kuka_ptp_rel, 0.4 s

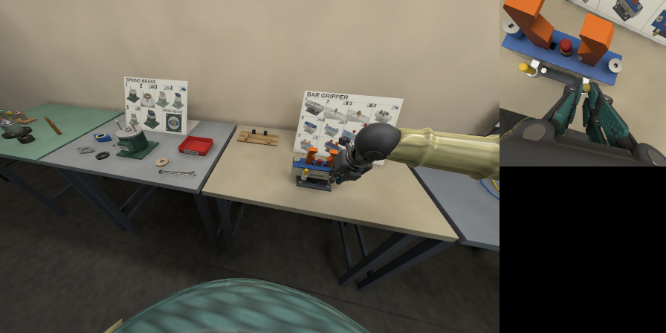R joints 119 56 71 134 -99 -75 -106, 615 -178 107, 42 4 -91, 8 -100 0, 12. Torso joints 536. Base. Camera 131 19 532, 72 18 -67, 24 -97 0

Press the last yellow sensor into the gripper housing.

PTP_REL {A1 -1.14, A2 0.09, A3 -0.24, A4 0.27, A5 -1.40, A6 0.34, A7 0.48}
GRIP(0.2)
